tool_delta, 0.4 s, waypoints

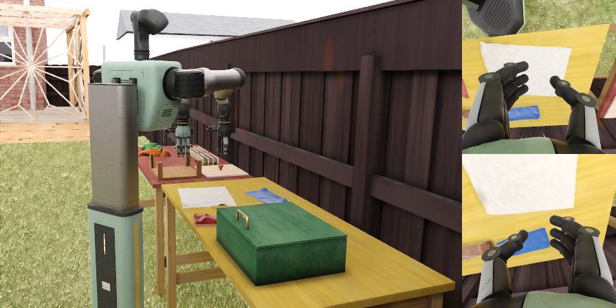R -30 402 2279, 0 100 1, -16 -1 99, 36, tips 0 -28 145, 23 26 147, 0 26 146, -23 26 147. L -249 405 2245, -1 100 0, -16 0 99, 36, tips 0 28 145, 23 -26 147, 0 -26 147, -23 -26 147. Base. Camera 634, 0 18 98, 100 -1 0

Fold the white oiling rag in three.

R502503500501500500501t500500500i500501500m500500500r500500500 L502503501500500500501t500500500i500500499m500500500r500500500 B500498503
